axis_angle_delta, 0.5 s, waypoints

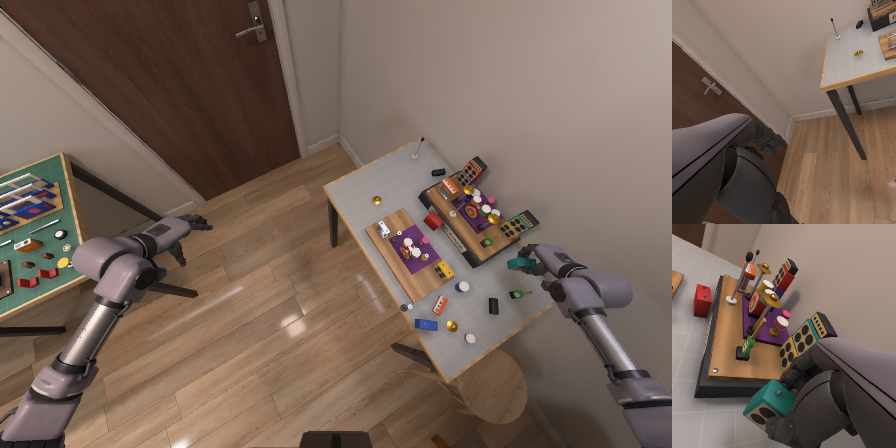R 388 -584 931, -1 0 -100, 100 -7 -1, 23, tips 16 29 124, 22 67 125, 5 67 125, -12 43 56, -28 40 51. L 419 392 1031, 0 0 -100, -93 37 0, 96, tips 15 12 123, 26 -105 124, 5 -106 125, -16 -106 122, -40 -102 103. Base. Head 0 69. Camera 216 0 1707, 36 0 -93, 0 -100 0

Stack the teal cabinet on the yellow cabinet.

right position: 1.8 13.8 2.6; rotation: -0.01 -0.01 -1.00 32.4; gripper: 0.9; thumb: 0.1 1.2 -0.3; index: 0.0 -0.5 -0.1; middle: 0.0 -0.6 -0.2; ring: 0.0 0.0 0.0; little: 0.0 0.0 0.0
left position: 0.0 0.0 0.0; thumb: 0.0 0.0 0.0; index: 0.0 0.0 0.0; middle: 0.0 0.0 0.0
base: 0.0 0.0 0.0
